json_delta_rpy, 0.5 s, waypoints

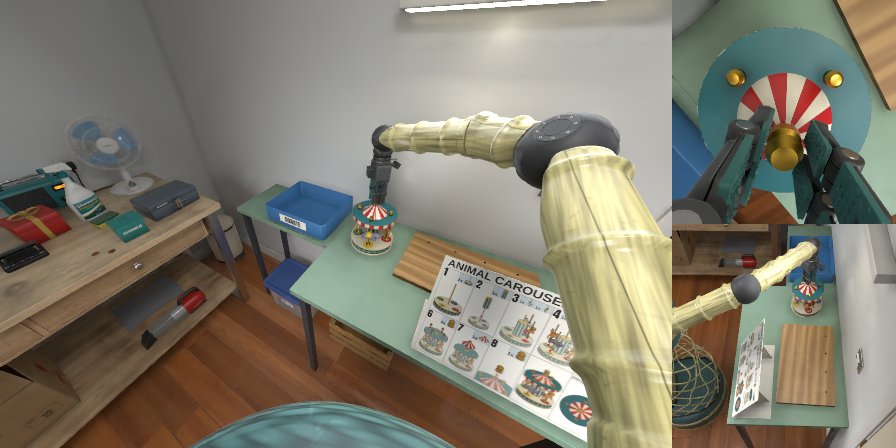R 921 71 238, 0 0 -100, -92 -40 0, 28. Camera 134 22 712, 76 21 -62, 27 -96 0

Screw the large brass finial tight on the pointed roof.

{"arm": {"position": {"x": -0.5, "y": 0.7, "z": 0.6}, "rotation": {"roll": 0.1, "pitch": 0.0, "yaw": -41.6}, "grip": 0.11}}
